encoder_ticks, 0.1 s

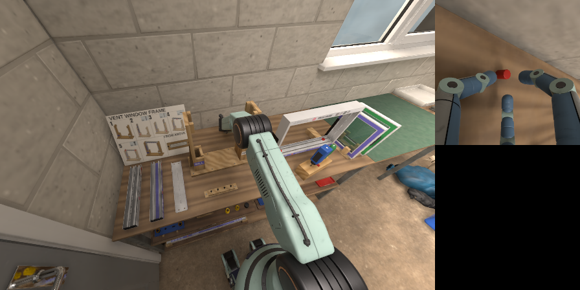R joints 4 64 61 100 -27 -14, 760 -169 814, 57 -49 -66, -32 -87 37, 36, tips 0 -26 147, 23 13 146, -23 13 147. Torso joints 263. Base. Camera 48 186 1509, 63 -21 -75, -31 -95 0
2093,2771,2738,3187,1744,1887,36,0,-26,147,23,13,146,-23,13,147,263,0,0,2048

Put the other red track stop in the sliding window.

2093,2771,2740,3180,1745,1893,36,0,-26,147,22,13,146,-23,13,146,263,0,0,2048
